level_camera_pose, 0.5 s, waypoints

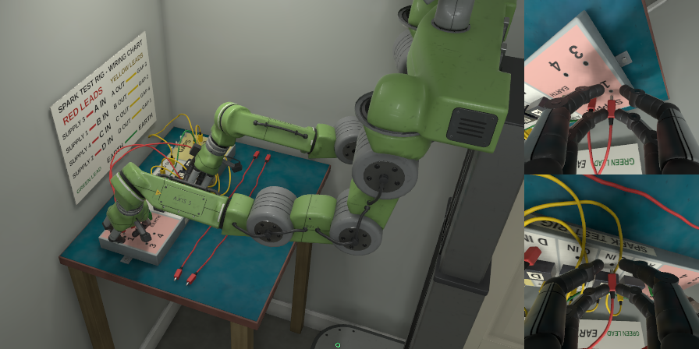R -177 1013 1156, -47 88 0, -1 0 -100, 18, tips 18 -17 147, 18 17 147, -18 12 144, -18 -11 144. L -325 1013 986, -26 91 34, -80 0 -60, 19, tips 18 17 146, 18 -17 146, -18 -11 145, -18 11 145. Base. Camera 1092, 1 64 77, 100 -2 0
R456753539453588500499500400018t500500500i500500500m500500500r500500500 L419753497474591534420500440019t500500500i500500500m500500500r500500500 B500500500

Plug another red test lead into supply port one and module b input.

R457756541453588499498498400018m500485493r500514493 L419754496475590535420501440019m500515493r500485493
